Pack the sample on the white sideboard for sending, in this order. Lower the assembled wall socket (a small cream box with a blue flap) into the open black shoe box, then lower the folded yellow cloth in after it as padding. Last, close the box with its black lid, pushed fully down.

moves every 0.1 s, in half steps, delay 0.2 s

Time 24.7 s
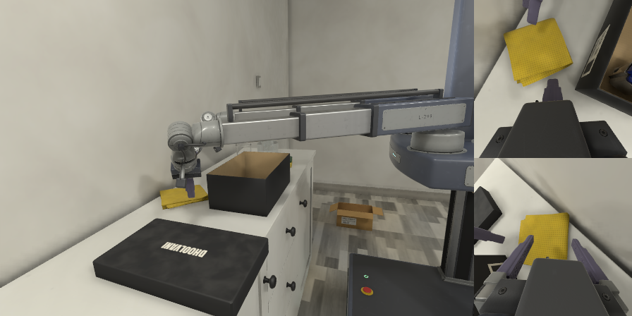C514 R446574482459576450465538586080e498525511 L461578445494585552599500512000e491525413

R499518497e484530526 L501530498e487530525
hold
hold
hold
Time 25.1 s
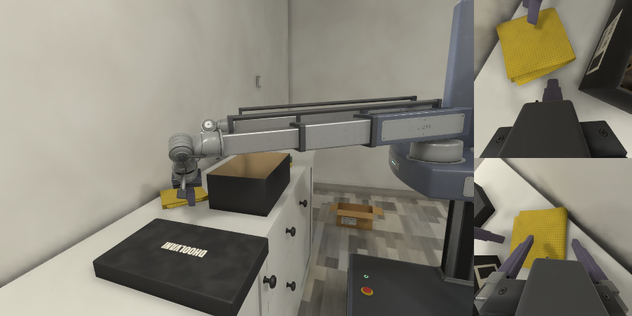C514 R446580482459576450465538586080e498531511 L461584445494585552599500512000e491531413

hold
hold
R506488487 L497500507
R510488476 L494500515
R513488466 L494500515
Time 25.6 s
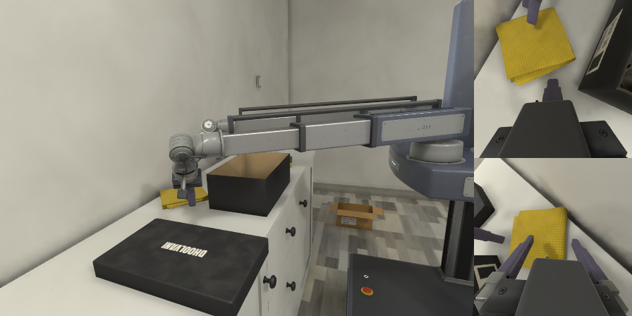C514 R446580482459576450466538586080e498531511 L461584445494585552599500512000e491531414

R513490464 L497498507
R514490463 L499498502
R517490457 L499498502
R516490463
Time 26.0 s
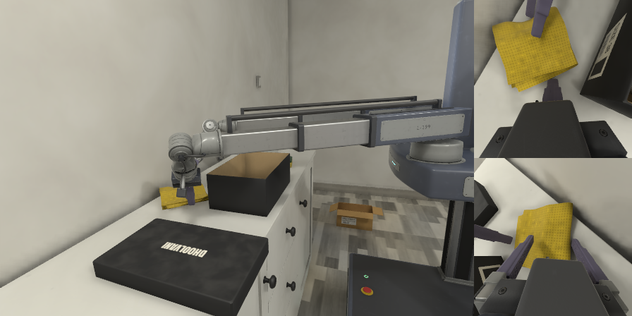C514 R448580475460577450466538586080e500531505 L460584448494585552599500512000e490531416

R514490469
R509490480
hold
hold
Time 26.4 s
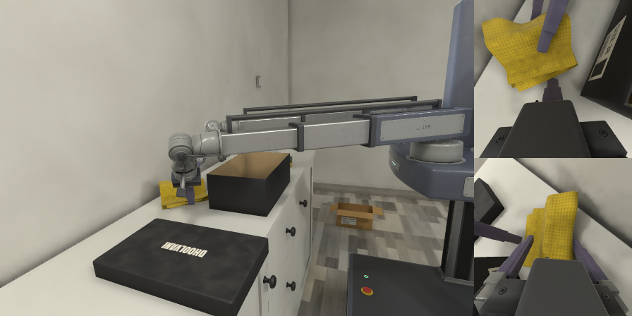C514 R451580470460577450466538586080e503531501 L460584448494585552599500512000e490531416

R501490498500500500495
hold
hold
hold
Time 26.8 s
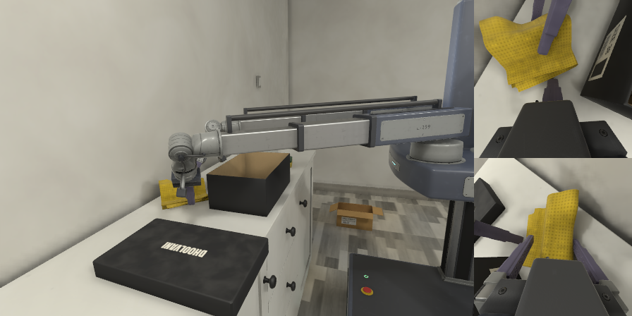C514 R451580470460577450466538586080e503531500 L460584448494585552599500512000e490531416

R501490498500500500495
hold
R501490498500500500495
hold
